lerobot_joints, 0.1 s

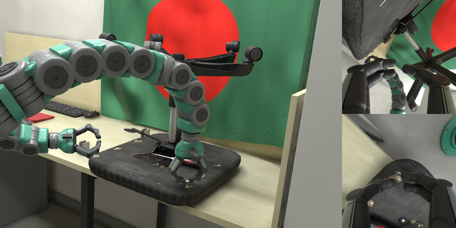R joints 26 19 4 12 -4 24 -159, 657 -581 81, 0 0 -100, -61 79 0, 15, tips 0 -17 129, 12 15 131, -12 15 131. L joints -9 17 -29 29 5 -30 -101, 680 -235 152, 58 -82 1, 58 42 70, 11, tips 0 15 130, 12 -13 131, -12 -14 131. Camera -406 -931 591, 90 36 -25, 39 -92 7
{"right_j1.pos": 26.0, "right_j2.pos": 19.4, "right_j3.pos": 3.9, "right_j4.pos": 12.2, "right_j5.pos": -4.3, "right_j6.pos": 24.3, "right_j7.pos": -159.2, "right_grip.pos": 12, "right_thumb_x.pos": 0.0, "right_thumb_y.pos": -16.9, "right_thumb_z.pos": 129.4, "right_index_x.pos": 11.5, "right_index_y.pos": 15.4, "right_index_z.pos": 130.8, "right_middle_x.pos": -11.5, "right_middle_y.pos": 15.3, "right_middle_z.pos": 130.8, "left_j1.pos": -9.4, "left_j2.pos": 16.7, "left_j3.pos": -29.1, "left_j4.pos": 29.4, "left_j5.pos": 5.0, "left_j6.pos": -30.4, "left_j7.pos": -101.1, "left_grip.pos": 9, "left_thumb_x.pos": 0.0, "left_thumb_y.pos": 14.7, "left_thumb_z.pos": 129.7, "left_index_x.pos": 11.5, "left_index_y.pos": -13.3, "left_index_z.pos": 130.5, "left_middle_x.pos": -11.5, "left_middle_y.pos": -13.5, "left_middle_z.pos": 131.0}

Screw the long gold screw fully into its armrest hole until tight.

{"right_j1.pos": 26.0, "right_j2.pos": 19.4, "right_j3.pos": 3.9, "right_j4.pos": 12.2, "right_j5.pos": -4.3, "right_j6.pos": 24.3, "right_j7.pos": -159.4, "right_grip.pos": 13, "right_thumb_x.pos": 0.0, "right_thumb_y.pos": -17.1, "right_thumb_z.pos": 129.5, "right_index_x.pos": 11.5, "right_index_y.pos": 15.5, "right_index_z.pos": 130.7, "right_middle_x.pos": -11.5, "right_middle_y.pos": 15.4, "right_middle_z.pos": 130.8, "left_j1.pos": -9.4, "left_j2.pos": 16.7, "left_j3.pos": -29.1, "left_j4.pos": 29.4, "left_j5.pos": 5.0, "left_j6.pos": -30.4, "left_j7.pos": -101.1, "left_grip.pos": 9, "left_thumb_x.pos": 0.0, "left_thumb_y.pos": 14.8, "left_thumb_z.pos": 129.7, "left_index_x.pos": 11.5, "left_index_y.pos": -13.6, "left_index_z.pos": 130.7, "left_middle_x.pos": -11.5, "left_middle_y.pos": -13.6, "left_middle_z.pos": 130.9}
